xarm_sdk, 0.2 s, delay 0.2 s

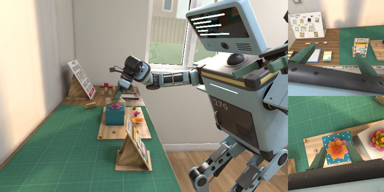R 630 -253 139, 42 -7 -91, -20 -98 -2, 55. L 405 307 387, 89 -10 -45, -25 -92 -30, 110. Base. Camera 797 608 430, -34 -89 -29, -94 33 7
right.set_servo_cartesian([630.3, -253.1, 138.8, -179.0, -25.1, -11.7])
right.set_gripper_position(426)
left.set_servo_cartesian([404.6, 306.5, 386.9, -146.3, -57.4, -44.7])
left.set_gripper_position(850)
base.move(0.0, 0.0, 0.0)

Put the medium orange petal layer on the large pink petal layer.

right.set_servo_cartesian([630.0, -257.6, 136.3, -179.4, -25.0, -11.8])
right.set_gripper_position(418)
left.set_servo_cartesian([404.7, 307.0, 386.9, -146.3, -57.4, -44.6])
